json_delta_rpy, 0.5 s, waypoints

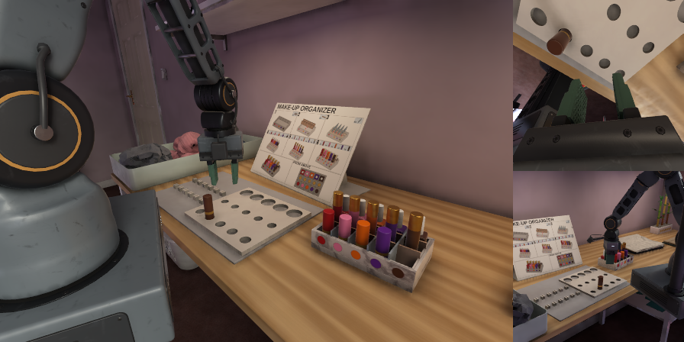R 334 217 144, 1 0 -100, 93 -38 1, 38. Base. Camera 196 -352 358, 34 88 -33, 93 -38 -5

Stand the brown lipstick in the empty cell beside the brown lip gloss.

{"arm": {"position": {"x": -38.5, "y": 50.6, "z": -30.5}, "rotation": {"roll": 0.3, "pitch": 0.3, "yaw": 0.0}}}
